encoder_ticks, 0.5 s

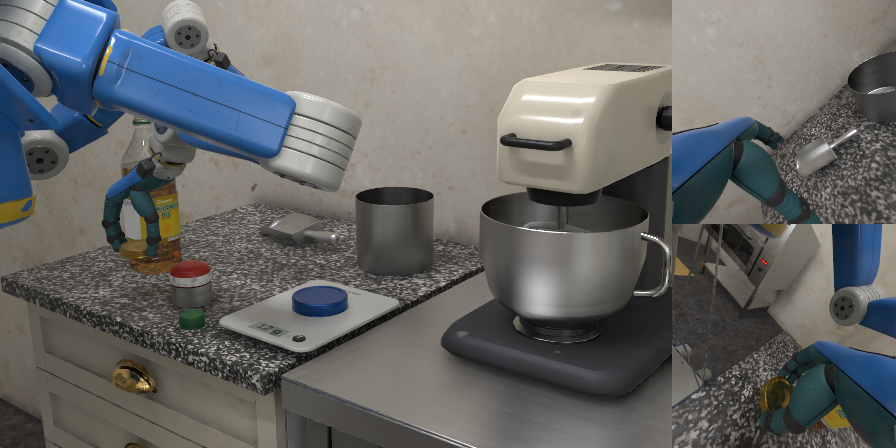R joints 46 55 -65 130 75 -55 -22, 340 -29 85, 0 0 -100, -14 99 0, 51, tips 16 12 125, 21 77 125, 4 79 125. L joints 49 9 -26 97 10 -104 41, 615 4 207, 0 0 -100, -100 0 0, 96, tips 15 12 123, 21 -106 124, 4 -106 125. Torso joints 731. Camera -417 -1071 466, 74 62 -27, 64 -77 -2
2566,2668,1308,3526,2906,1422,1800,51,16,12,125,21,77,125,4,79,125,2601,2152,1747,3153,2160,870,2511,96,15,12,123,21,-106,124,4,-106,125,731

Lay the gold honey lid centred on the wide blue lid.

2502,2963,1412,3608,3180,1459,1532,36,16,28,123,21,68,124,4,74,124,2601,2152,1747,3152,2160,871,2511,96,15,12,123,21,-106,124,4,-106,125,731
